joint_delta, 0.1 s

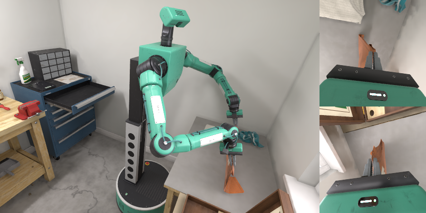R joints 37 38 -51 101 36 -81 -44, 624 -231 1061, 37 0 -93, -93 0 -37, 5. L joints 67 43 -93 100 48 -65 -23, 628 216 1060, 37 0 -93, 93 0 37, 4. Torso joints 921. Base. Camera 461 -1053 1740, -31 83 -47, 91 40 10

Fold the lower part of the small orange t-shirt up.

R454518492532460534529502 L466512489530438511544496 B500500500
